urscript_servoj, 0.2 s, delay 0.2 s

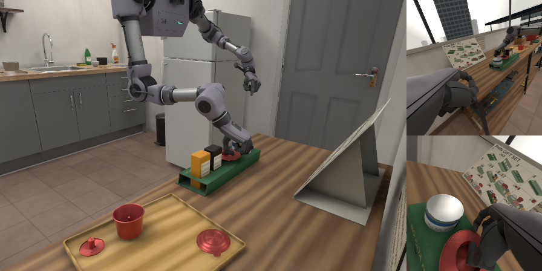R joints 2 -1 96 15 -64 -20, 487 -215 57, -2 7 -100, 95 33 1, 11, tips 15 27 108, 22 62 110, 5 44 69, -11 40 62, -27 38 56. L joints -30 70 116 109 -36 -35, 330 331 167, -13 -43 -89, -80 57 -16, 0, tips 33 -78 95, 26 -111 121, 5 -40 64, -11 -38 59, -27 -36 55. Torso joints 573. Base. Camera 754 -1034 435, -42 84 -34, 89 45 3
servoj([0.0400, -0.0188, 1.6730, 0.2664, -1.1169, -0.3570]) # right
rq_move(227) # right
set_thumb([0.015, 0.027, 0.108]) # right
set_index([0.022, 0.062, 0.110]) # right
set_middle([0.005, 0.044, 0.069]) # right
set_ring([-0.011, 0.040, 0.062]) # right
set_little([-0.027, 0.038, 0.056]) # right
servoj([-0.5266, 1.2144, 2.0306, 1.8950, -0.6338, -0.6111]) # left
rq_move(255) # left
set_thumb([0.033, -0.078, 0.095]) # left
set_index([0.026, -0.111, 0.121]) # left
set_middle([0.005, -0.040, 0.064]) # left
set_ring([-0.011, -0.038, 0.059]) # left
set_little([-0.027, -0.036, 0.055]) # left
set_torso([0.573])
set_base([0.000, 0.000, 0.0000])

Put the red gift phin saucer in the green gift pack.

servoj([0.0358, -0.0214, 1.6456, 0.2634, -1.0869, -0.3674]) # right
rq_move(255) # right
set_thumb([0.016, 0.030, 0.108]) # right
set_index([0.022, 0.058, 0.108]) # right
set_ring([-0.011, 0.040, 0.063]) # right
set_little([-0.027, 0.039, 0.056]) # right
set_ring([-0.011, -0.038, 0.058]) # left
set_little([-0.027, -0.037, 0.055]) # left
